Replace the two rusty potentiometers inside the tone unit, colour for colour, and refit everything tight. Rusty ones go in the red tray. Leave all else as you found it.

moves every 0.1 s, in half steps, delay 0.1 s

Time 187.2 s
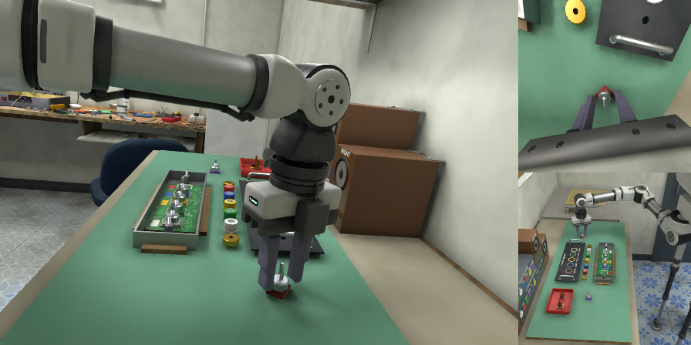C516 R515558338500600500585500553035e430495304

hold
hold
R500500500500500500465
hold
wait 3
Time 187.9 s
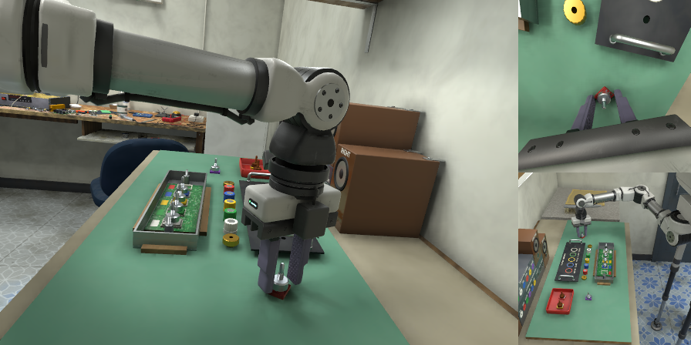C516 R515559338500600500585500553029e430495304

hold
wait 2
R500496500
R500488500
R494480508500494500500
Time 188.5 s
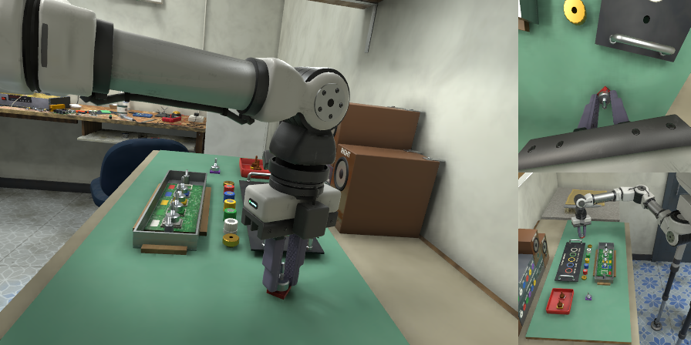C516 R515559338500600500585500553021e430495304

R484472525500482500500
R472468547500464500500
R459468567500448500500
R451472581500440500500
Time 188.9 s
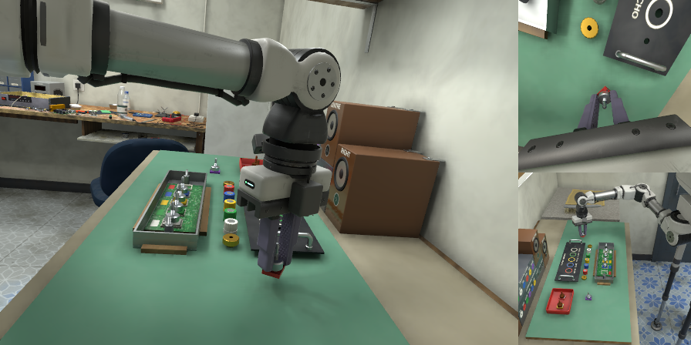C516 R512553343500600500577500564021e429492304

R448476586499438502500
R448480586499436502500
R449482587502436501500
R449484587502438501500
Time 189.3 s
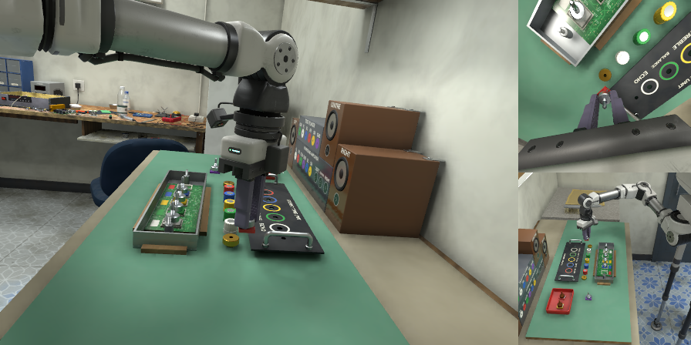C516 R501548361500600499541501591021e429490305

R449486587502438501500
R448488586502436501500
R448490586500436500500
R448492589499438502500
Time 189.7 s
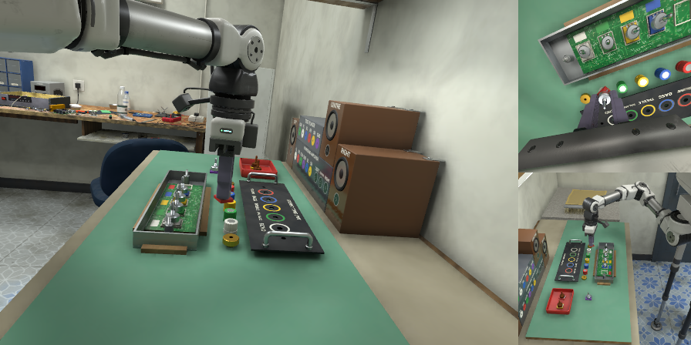C516 R490545380500600500495500600021e432490308

R448494589499438502500e537496538
R449500587502438501500e537498541
R449502587502438501500e542506544
R449508584502436501500e543512545
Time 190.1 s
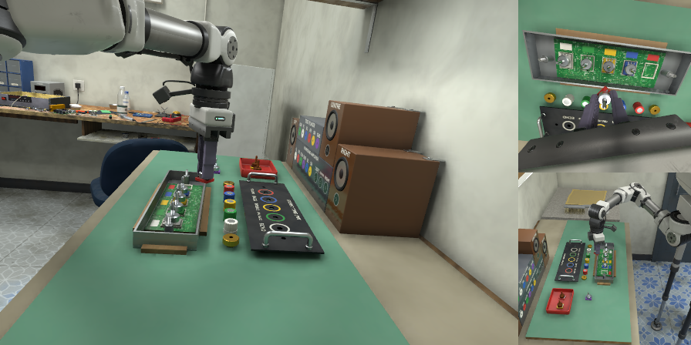C516 R478544398500600500451501587021e440489316

R454514578500436500500
R462516564500444500500
R472516547500458500500
R484514528502474501500
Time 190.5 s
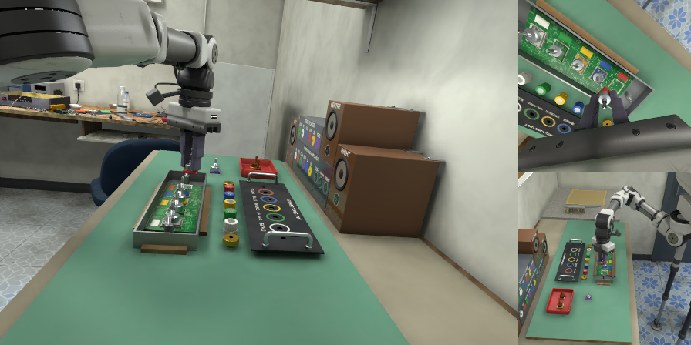C516 R468546415500600499417501556021e449492326

R493508512502488501500
hold
hold
hold
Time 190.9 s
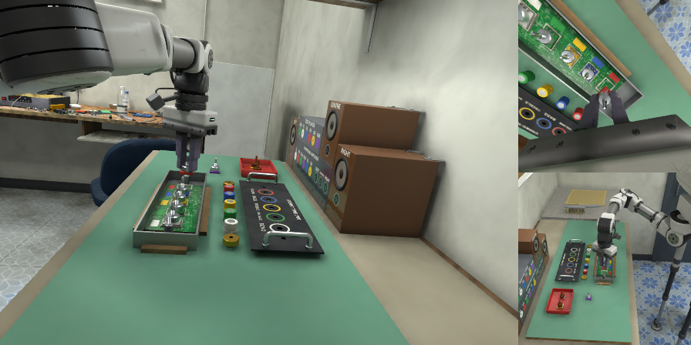C516 R466548418500600500411500546021e451493328

hold
hold
R500500497
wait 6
R497510500
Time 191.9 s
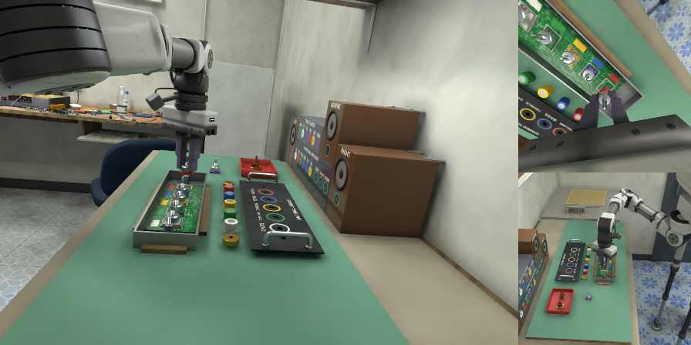C516 R466548418500600500411500546021e451493328

R494520501500498500500
R496526502
R499526502
R500522500
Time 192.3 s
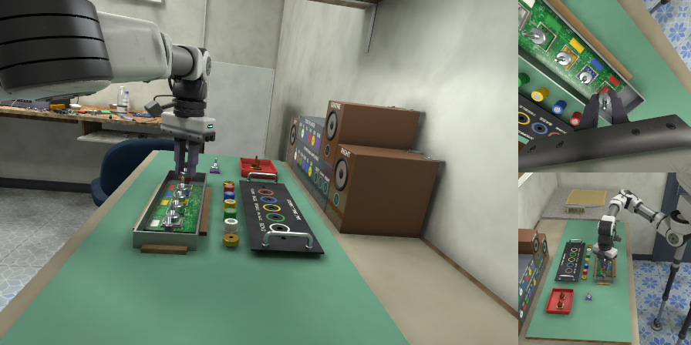C516 R465552418500600500411500545021e451495328

R500518500
R500512500
R500510500
R500514500
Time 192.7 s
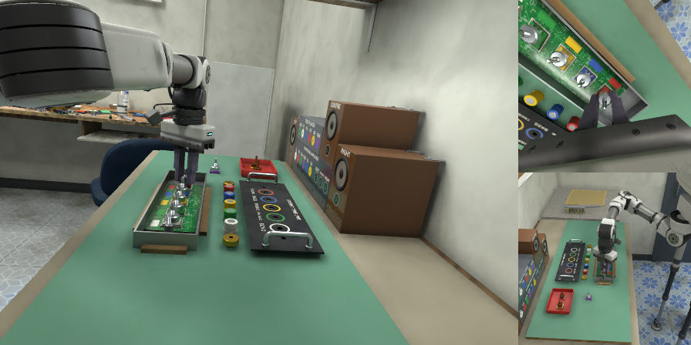C516 R465556418500600500411500545021e452497328

R500518500
R500522500
R500528500
R500530500
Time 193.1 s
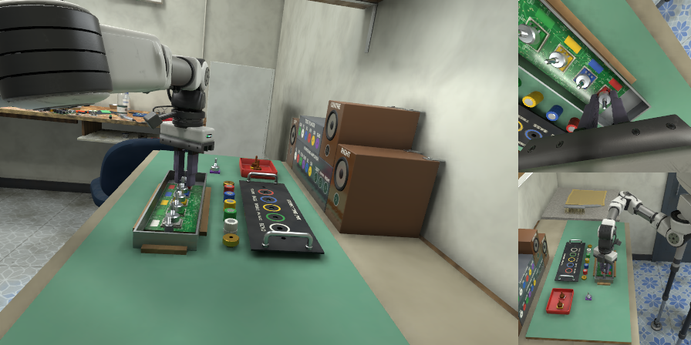C516 R465557418501600500411500545021e452498328

R500528500
R500526500
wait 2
R500518500
R500510500
R500502500
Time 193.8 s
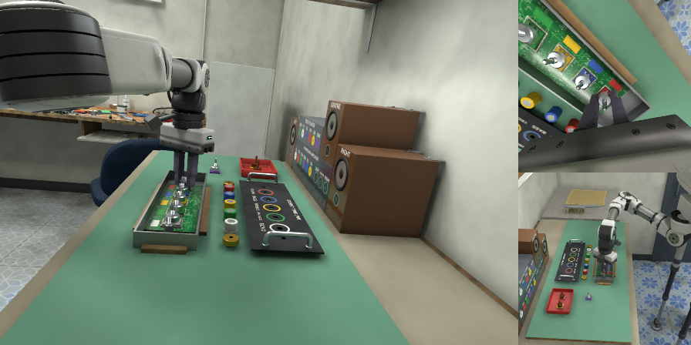C516 R465557418500600501411500545021e452498328

R500498500
R500496500
hold
hold
R500496500498500499514
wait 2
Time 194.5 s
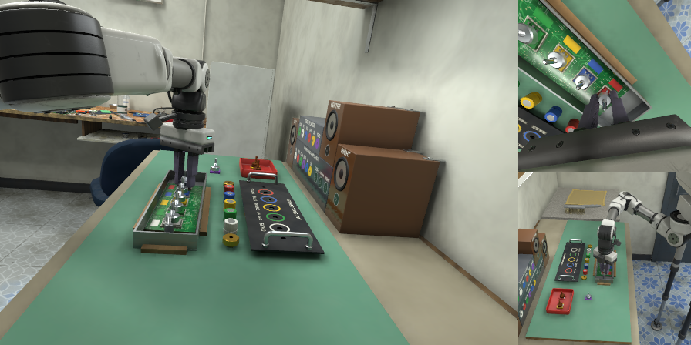C516 R465557418500600500411500545021e452498327

hold
hold
hold
R500494500
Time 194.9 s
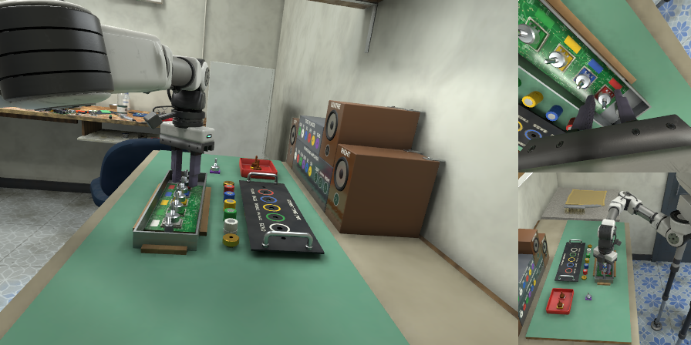C516 R465557418501600500411500545035e452497328

R500482500
R500466500499500502500
R500448500497500500500
R517448510497508500500
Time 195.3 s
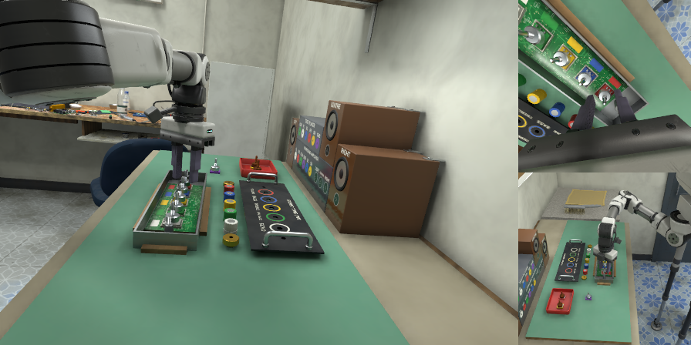C516 R466553418500600500411500545035e451496328

R549468527496520499500
R573488543496536499500
R581498549497554498500
R582500547497564498500
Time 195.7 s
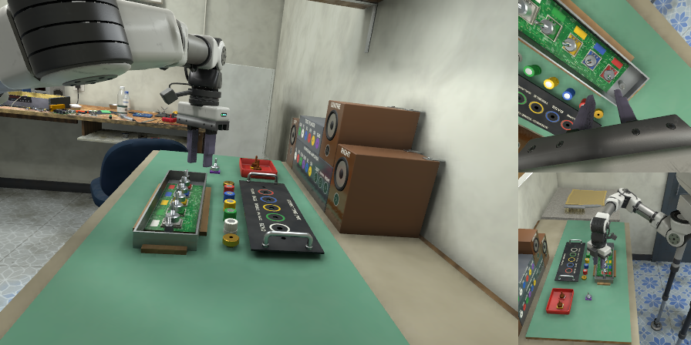C516 R474545423500600497418502558035e454491336

R582502547496568495500
R579506545496568495500
R574508541496566495500
R562508534498560493500
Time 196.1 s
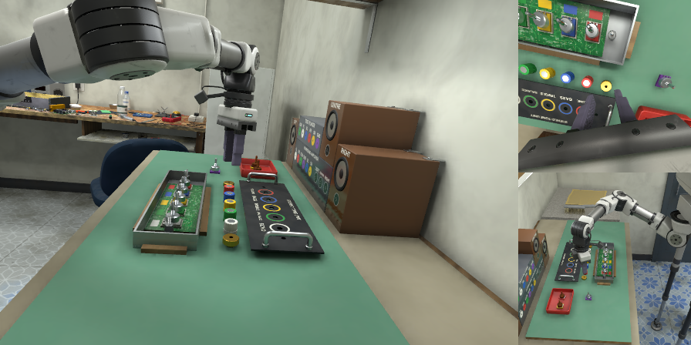C516 R491546433500600494454505589035e459489351

R547508528499548494500
R530508517501530496500
R512506507500512497500
hold
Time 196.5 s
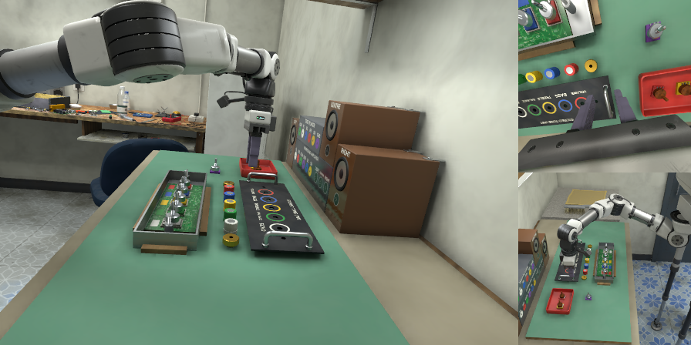C516 R502547439500600493488507599035e462490361

R500500500500500500500
hold
hold
hold
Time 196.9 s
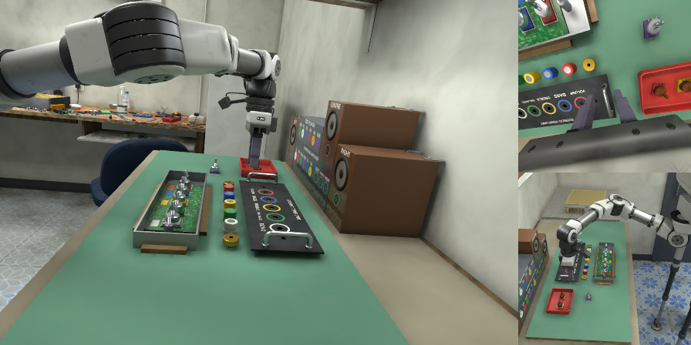C516 R502547440501600493489507599035e462490362

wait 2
R496518499
R494536498
R496544499
R500538500
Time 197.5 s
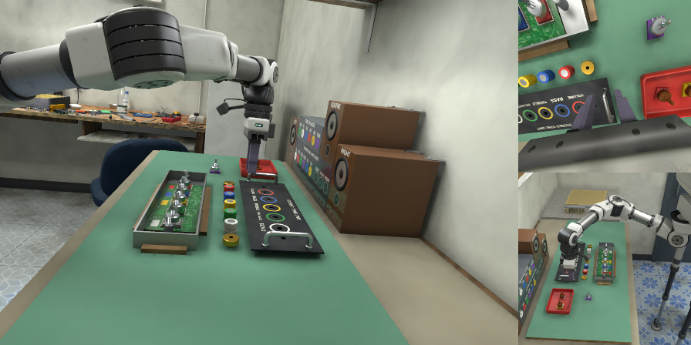C516 R501552439500600493489507599035e462491361

R500528500
R500518500
R500510500
R500506500
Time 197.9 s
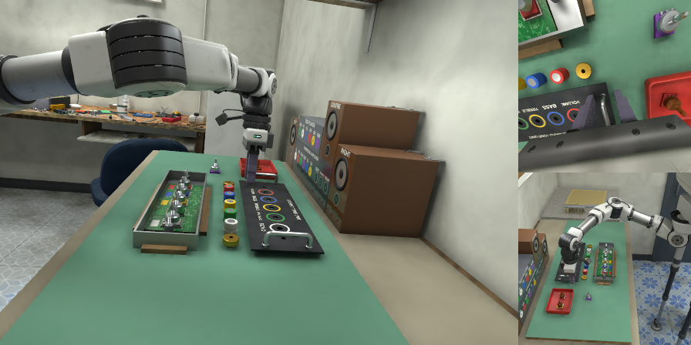C516 R501558439500600493489507599035e463494361

hold
hold
hold
R500500500500500500465
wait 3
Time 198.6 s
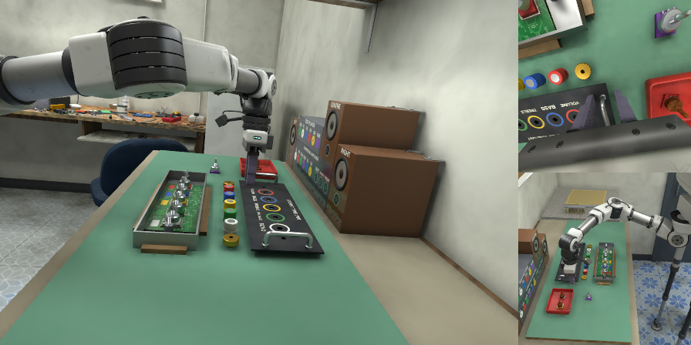C516 R501558439501600493489507599035e463495361

hold
hold
hold
hold
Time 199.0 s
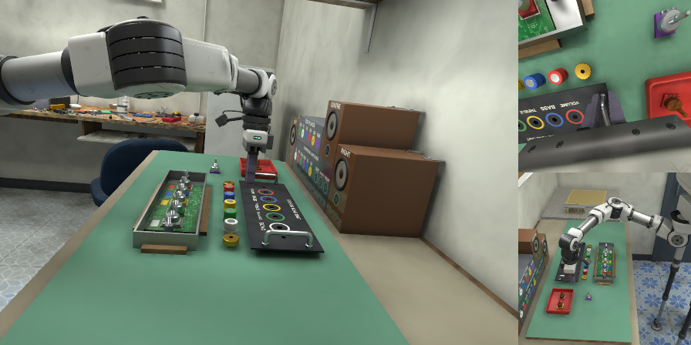C516 R501558439500600493489507599015e463495360

R500500500
R500496500
R500490500
R501480498
R500474497
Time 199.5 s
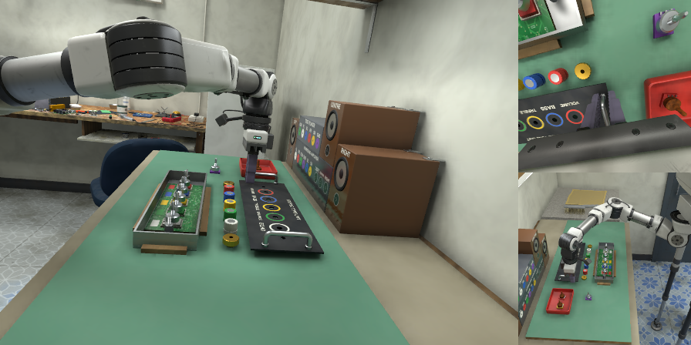C516 R501558440500600494489506599015e463495360

R498470499
R500472500494500498500e494476511
R500478500
R500486500494500498500
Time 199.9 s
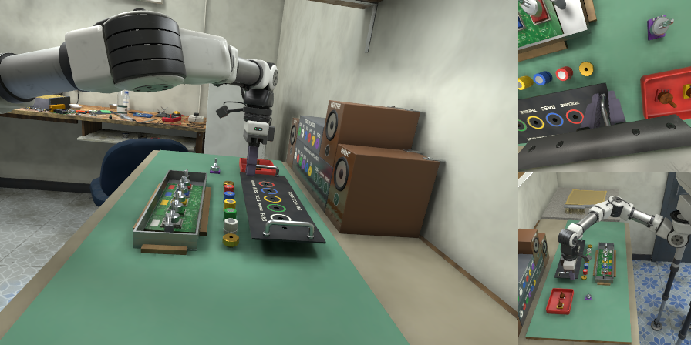C516 R501552439500600494489506599015e462492360

hold
hold
R500498497
hold
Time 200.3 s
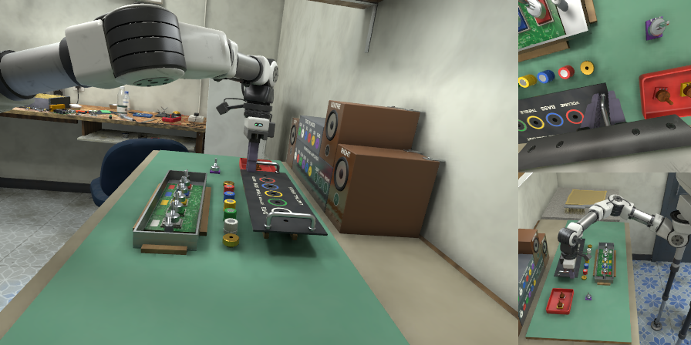C516 R501551440500600493489507599015e462490361

hold
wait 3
R491486498
R480474497
R462468494
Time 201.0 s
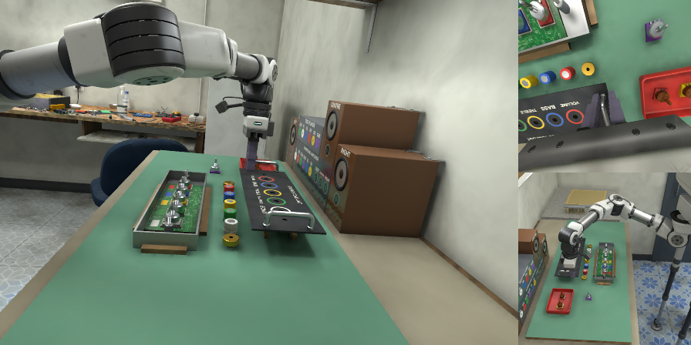C516 R500549439500600493489507599015e462490361

R445472493
R429480491497502498500
R417488490e491496466
R413492489e495510466
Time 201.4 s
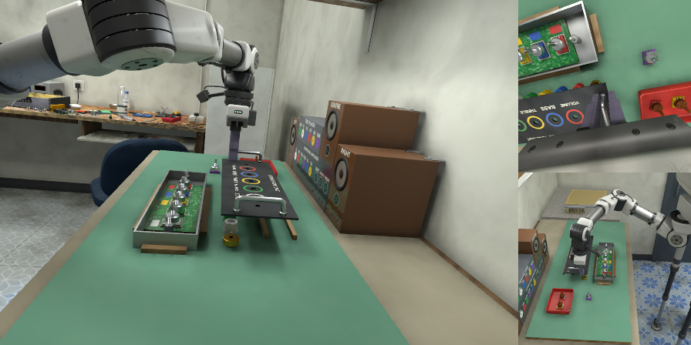C516 R487545438501600494490507599015e459485356

R410496490e495506471
R414500490e493494480
R423502492e492488484
R439500494e494488488
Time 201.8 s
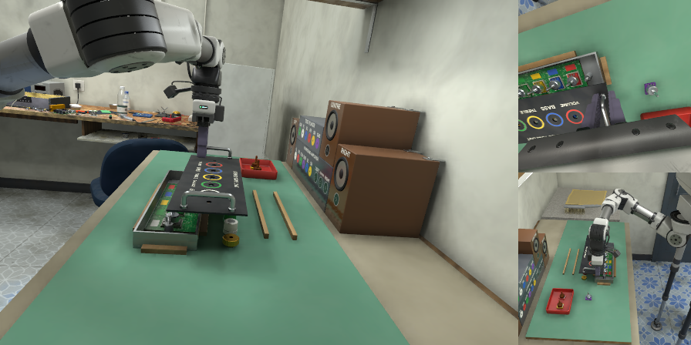C516 R469544436501600494490506599015e458487349

R456500495e495488494
R478498496e497490498
Re497494500
R500498500
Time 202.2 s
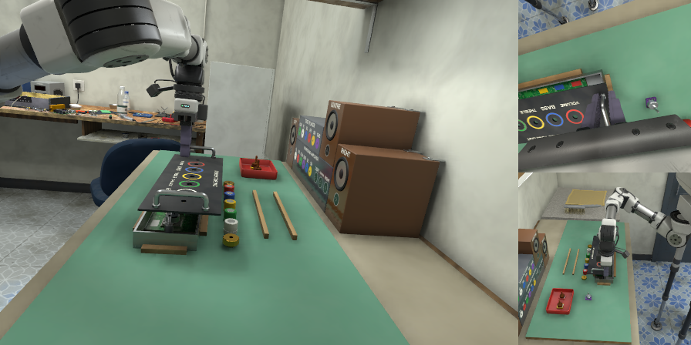C516 R461545435501600494490506599015e457485347

hold
hold
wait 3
R491498498
R482500497498500499500
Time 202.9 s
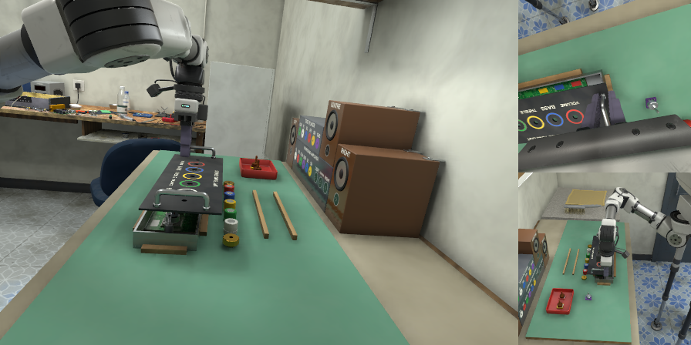C516 R461545435501600493490507599015e457485348

R476502495
R476504495497498500500
R482506497
R490508497
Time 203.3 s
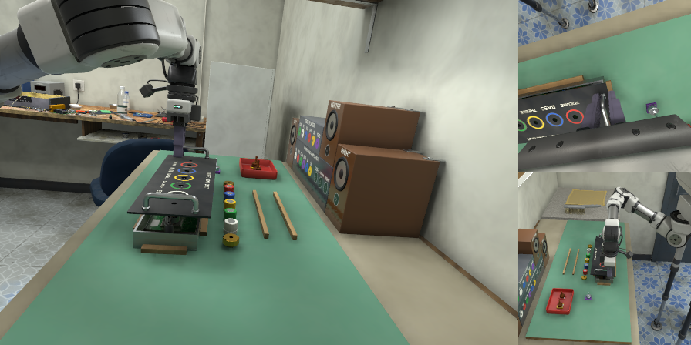C516 R457545434501600495489505599015e457485346

R496510499
R498512499
R500514500
R501516498
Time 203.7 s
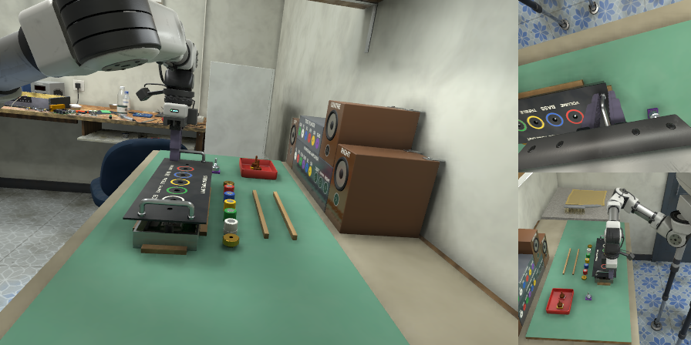C516 R455548434500600495489505599015e457487346

R500516497
R500514497497500498500
R500512500
R500510500
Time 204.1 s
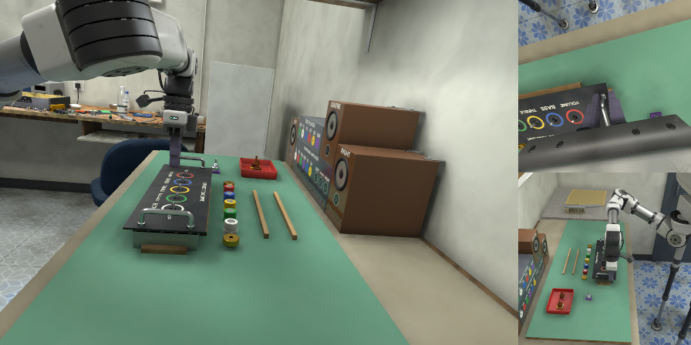C516 R455552434500600495489505599015e458488346

hold
hold
R501498498
hold
hold
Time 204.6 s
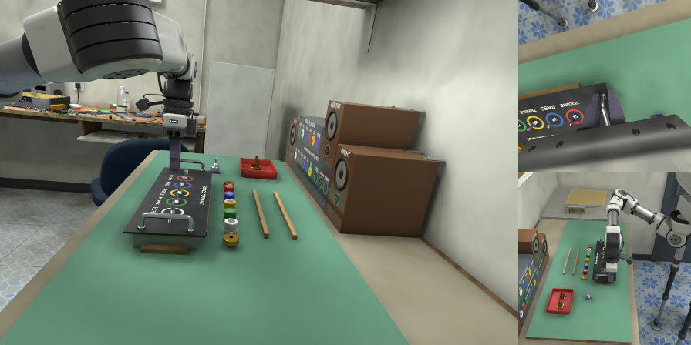C516 R455553434501600494489506599015e458489346

hold
R498500499500500500520
hold
hold
hold
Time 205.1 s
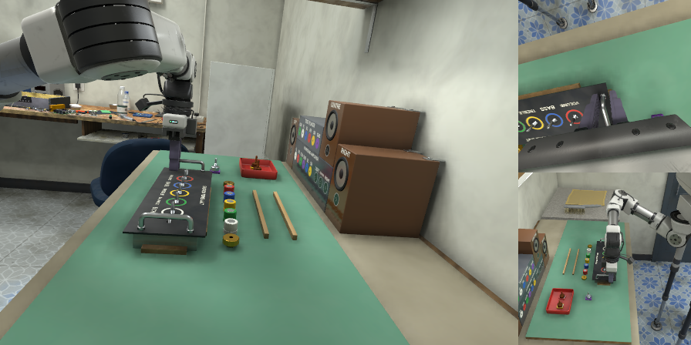C516 R455553434501600495489505599026e458489346

hold
hold
R500496500
R500486500
R500470500
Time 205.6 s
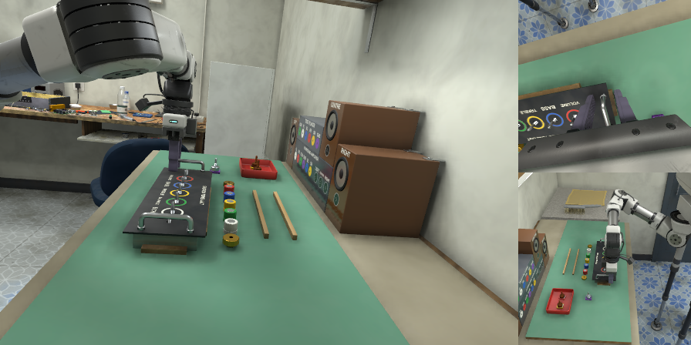C516 R455553434501600494489506599035e458489346

R500456500
R517456500502492501500
R547470498503480502500e497500490
R571486496503470502500
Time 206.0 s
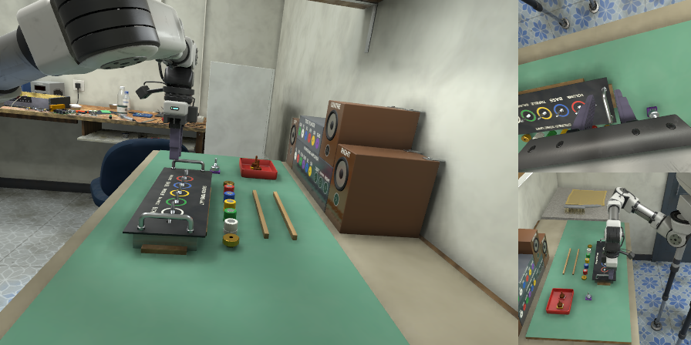C516 R456545434501600495487505599035e457486346

R582498494504466501500
R584504496504466501500
R584510496504466501500
R576518495504464501500
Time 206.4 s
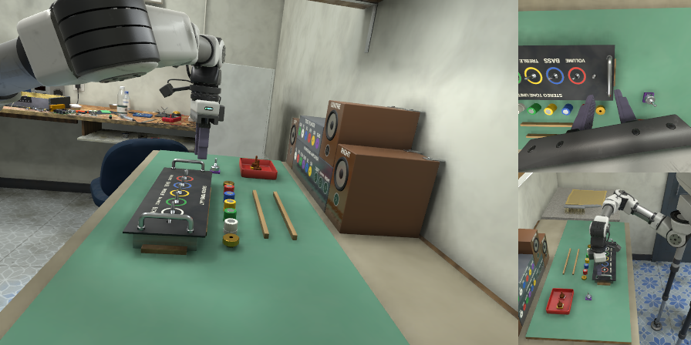C516 R473544433500600498464502593035e458491344

R569528495503464500500
R552532497501466498500
R531534499500466500500
R513526500500474500500
